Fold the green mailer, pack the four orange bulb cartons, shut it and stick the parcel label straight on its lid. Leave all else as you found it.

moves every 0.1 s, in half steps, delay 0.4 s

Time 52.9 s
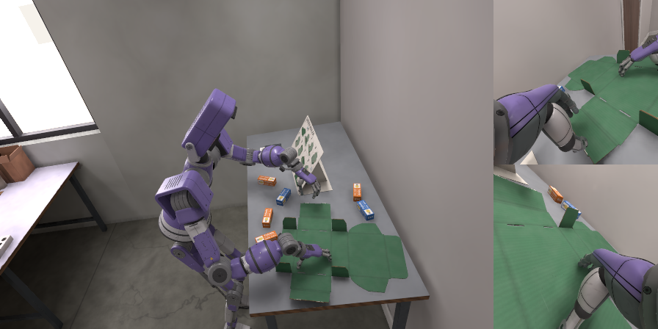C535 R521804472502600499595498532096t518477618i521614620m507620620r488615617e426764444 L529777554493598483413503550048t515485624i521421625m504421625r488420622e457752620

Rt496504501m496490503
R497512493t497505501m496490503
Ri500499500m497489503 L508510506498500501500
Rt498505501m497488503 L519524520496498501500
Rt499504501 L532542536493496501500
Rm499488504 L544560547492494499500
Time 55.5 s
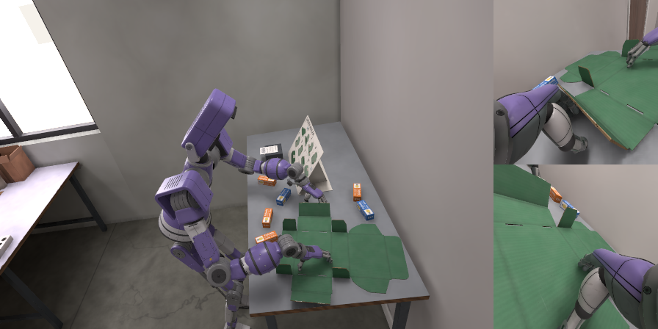C535 R521804471503600498595497532096t516481619i521614620m504612621r488615617e426763443 L535799546492596474411505546049t515485624i521421626m504421625r488420622e455761610

Rm500503501 L488448438516496492500i501499500
Rt501499500m500503500 L485454425516498492500
Rm500504500 L484468417518500493500
L484486410516500495500i501498501
Rm500505500 L482502409513500494500
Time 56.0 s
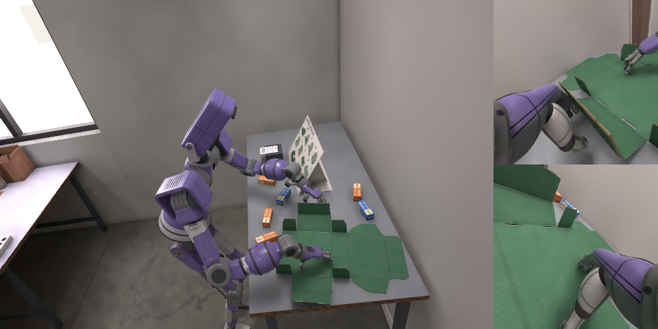C535 R521804471503600498595497532096t516480619i521614620m504612621r488615617e426763443 L533788538498598482410506543048t515485624i521422625m504421625r488420622e459761604

L482520411511500494500
L489500436507506497500
Rm500503500 L497452474504518499500i500499500
Rt500499500 L504408505503528500500
L502394512504532502500
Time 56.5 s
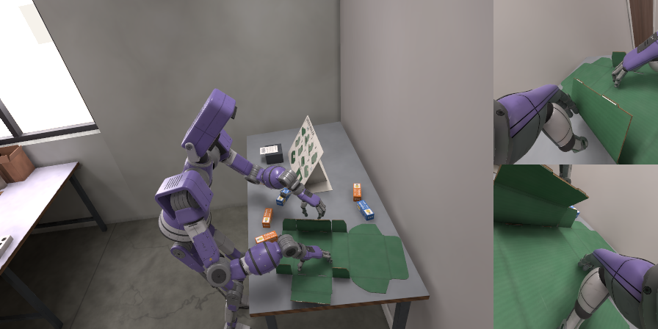C535 R521804471503600498595498532096t517480619i521614620m504614621r488615617e426763443 L528783518504600496410505543049t515485624i521421626m504421625r488420622e464763586

L501412507504526502500
Rm500500501 L500456503501514502500i500501500
hold
Rt500499499m500499501
hold
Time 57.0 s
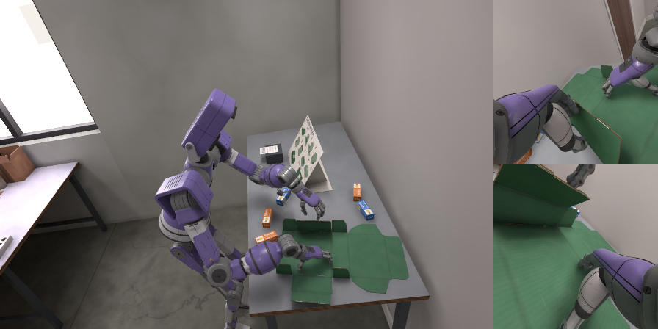C535 R521804471503600498595498532096t516480619i521614620m504616620r488615617e426763443 L527766513505600499420504560049t515485624i521420626m504421625r488420622e475755584

Rm500498501
hold
Rt501499500m500497501 L503502497
hold
Rm500497501
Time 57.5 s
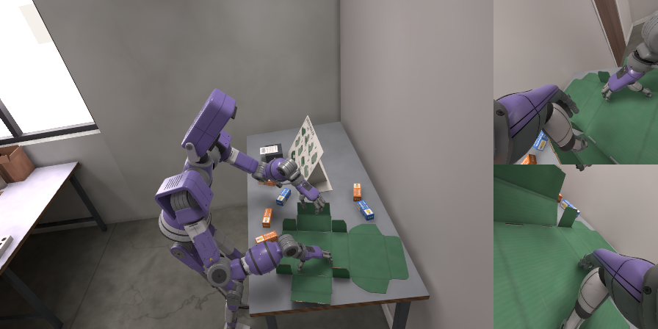C535 R521804471503600498595498532096t516479618i521614620m504616620r488615617e426763443 L527763514504600499422504562049t515485624i521421626m504421625r488420622e475755585

Rt502500500m500497501
hold
Rm500496502 L501500504
L498496523500504500500
Rm500495502 L491490546498504501500
Rt501501500 L490488567495498504500
L492488576492490506500
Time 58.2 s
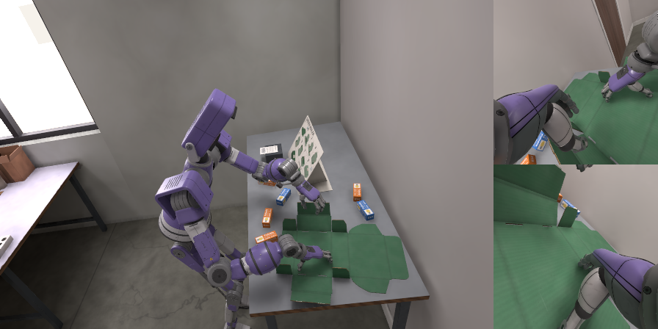C535 R521804471503600498595498532096t517479618i521614620m504616620r488615617e426763443 L527763514504600499422504562049t515485624i521421626m504421625r488420622e475755585

Rm500494502 L500494570489480509500
L512504560490474510500
Rt502501501m500494503 L531522560494474505500
Rm500493503 L545540559497478500500
L538564541499484498500
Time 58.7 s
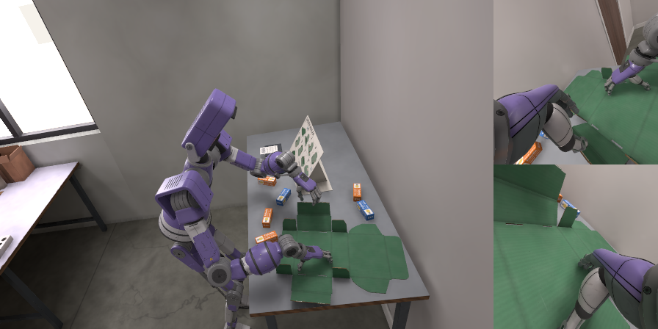C535 R521804471503600498595498532096t517479618i521614620m504616620r488615617e426763443 L526760529501600494419504558049t515485624i521421626m504421625r488420622e471756596

L519578513500492497500
L506584495500496497500
Rm500493503 L498576481
L491550451
Rt502502501m500492503 L486520419
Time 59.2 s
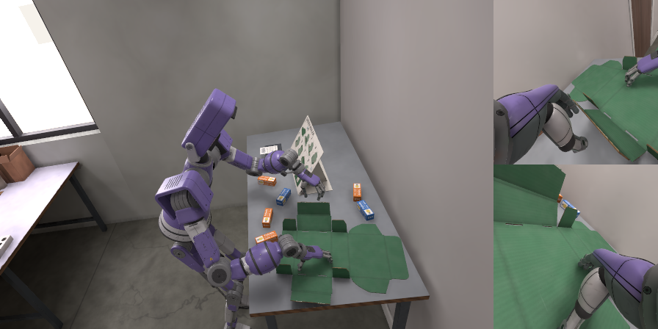C535 R521804471503600498595498532096t517479618i521614620m504615621r488615617e426763443 L533772540500600490410505544049t515485624i521421626m504421625r488420622e464759602

Rm501492502 L483502403505500496500
L483500406509500495500
L482510409512500496500
L483522416510500497500e509504438
L487530433506500498500e510498461
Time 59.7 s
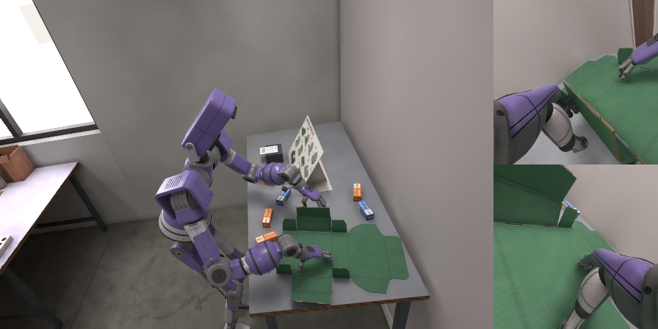C535 R521804471503600498595498532096t517479618i521614620m504615621r488615617e426763443 L531783526502600491410506543049t515485624i521422626m504421625r488420622e461764592

Rm500491503 L492522455502502499500i500499499e514492486
L500474490500512500500e527482511
Rt501503501 L504426515500520500500e537472527
L506412523500522500500
L504424520501520502500
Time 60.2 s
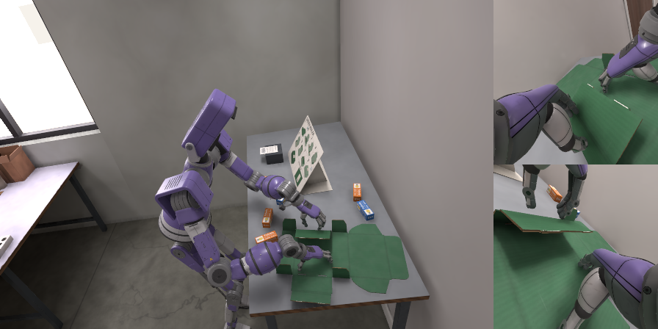C535 R521804471503600498595498532096t517479618i521614620m504615621r488615617e426763443 L527787507505600498410505543049t515485624i521422625m504421625r488420622e464764580

Rm500490502 L501436517504520502500i500500501
L503442516504518502500
L503464510
hold
Rt502503501 L502498499500500500500
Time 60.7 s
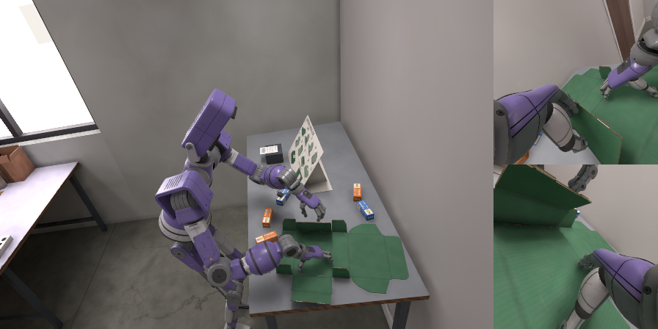C535 R521804471503600498595498532096t517479618i521614620m504615621r488615617e426763443 L527769512504600498419505558049t515485624i521421625m504421625r488420622e473757584

L502500499
hold
hold
Rm500491503
R496504498
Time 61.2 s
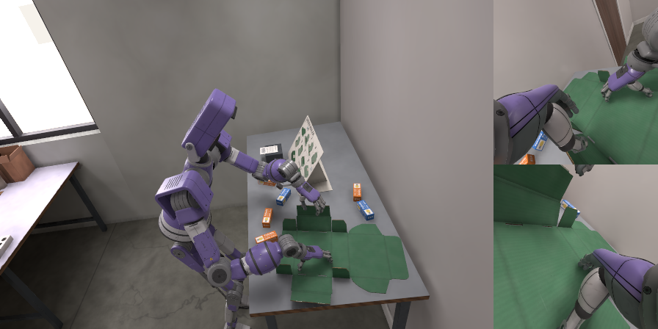C535 R521804471503600498595498532096t517479618i521614620m504614620r488615617e426763443 L528764513504600499422504562049t515485624i521421626m504421625r488420622e475755585

R496486498
R496460501 L499500496500502500500
R498436510500502503500t498499500m500500501 L496500485502508499500
R491420515501504502500t497498500m500507499 L490502472503514500500
R480412514505508503500m500508498 L490504462504520499500
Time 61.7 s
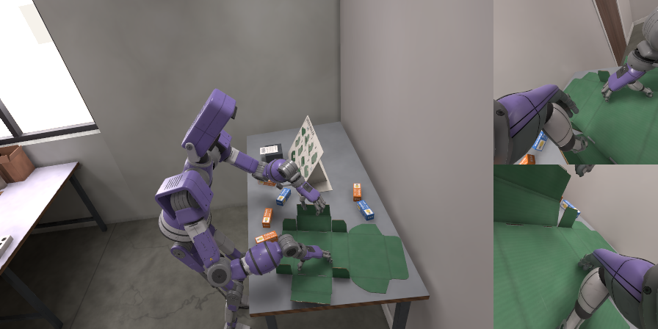C535 R521803471502600498595499532096t518481619i521614620m504609622r488615617e426763443 L528764513504600499422504562049t515485624i521421626m504421625r488420622e475755585

R457416504511510504500 L487502456504524499500
R429444488519510505500 L487502456504524499500
R405468475526510507500t499500499m500501499 L486504455503524500500
R397480468529510507500 L488506453502522499500e514488479
R395482467531510506500e388492473 L488514453503522497500e518482488
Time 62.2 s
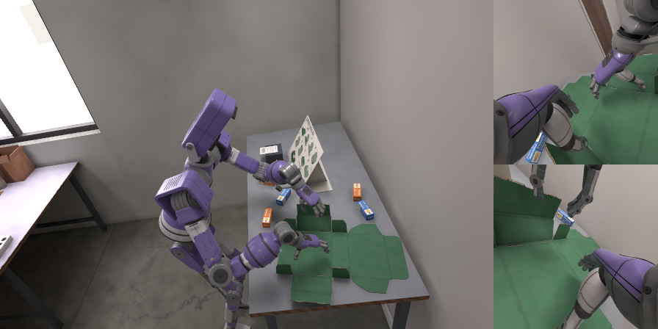C535 R516784473500600502596500527096t516480619i521614620m504614622r488615617e428761440 L526765506505600501431502572049t515485624i521421626m504421625r488420622e477753581

R394484468531510506500e381488481 L489532458504520499500e512486490
R392486469530512509500e376482490 L490548462503514500500e500500487
R394490471530512509500e376480503 L492560471500508500500
R396502474532512508500e377484526 L494564479
R401522483535512505500e377490551 L496568485
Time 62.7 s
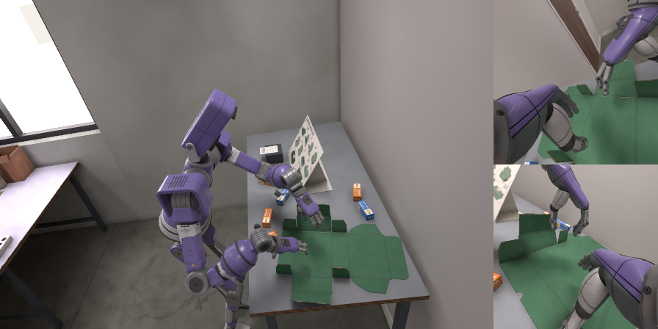C535 R490777467497596526598498518096t515480618i521614620m504614621r488615617e402759432 L523768494506600504446500584049t515485624i521421626m504421625r488420622e481750576

R408542492537512504500e388494571 L498566488
R413560498537514504500 L499570493
R431570507534514503500 L500568497
R461576519528510503500 L500564500
R490570526520506502500 L500552500
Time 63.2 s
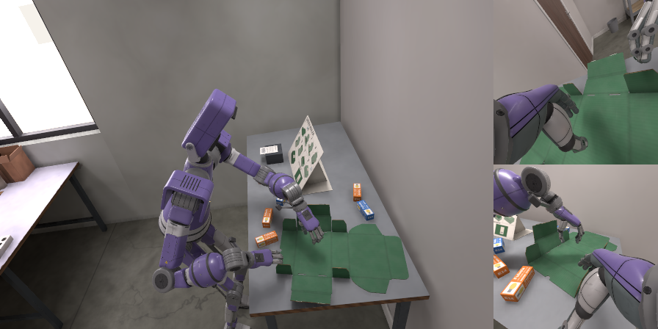C535 R465779463497585553600499507096t515480618i521614620m504615621r488615617e370756441 L521784489506600504449500586049t515485624i521421626m504421625r488420622e477754574

R511552527511506501500 L500540500
R516528520 L500524500
R512512511 L500512500
hold
hold
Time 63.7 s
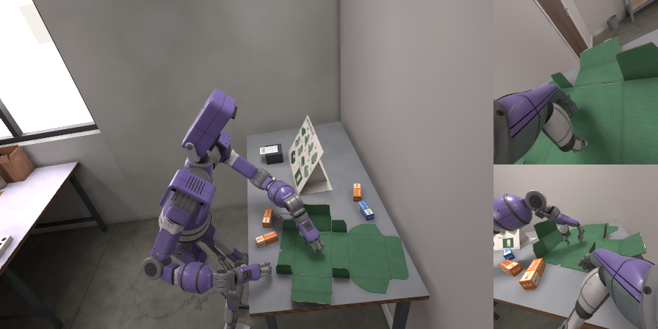C535 R456795468501571571600500499096t515480618i521614620m504615621r488615617e362758455 L521799488506600504449500586049t515485624i521421626m504421625r488420622e472758573

hold
hold
hold
L498498501
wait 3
L499512498
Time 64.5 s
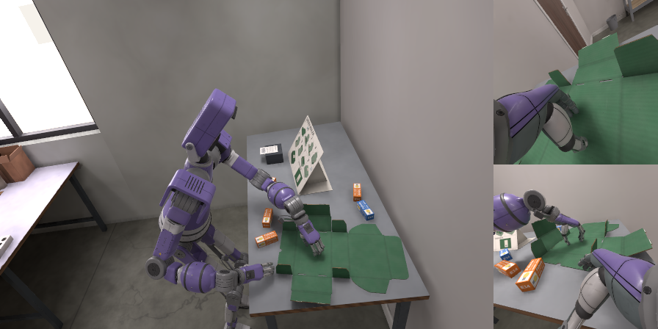C535 R458796470502571571600500498096t515480618i521614620m504615621r488615617e363759456 L521800488506600504449500586049t515485624i521421626m504421625r488420622e472758573

R502500499 L497522500
R515500496 L497528500
R529498492 L500526500
R532490492 L500526503
R531478493
